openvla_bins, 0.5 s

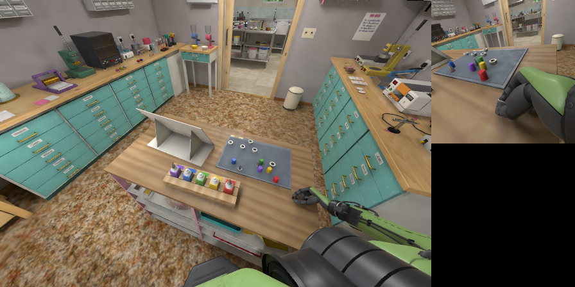R 396 270 708, -70 41 59, 17 -71 69, 4, tips 16 33 125, 16 61 126, 6 44 68, -10 41 60. Base. Head -17 46. Camera 710, 0 -70 -72

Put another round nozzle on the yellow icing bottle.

127 114 115 128 110 110 0 128 128 128 128 128 128 128 128 128 128 128 128 128 128 128 128 128
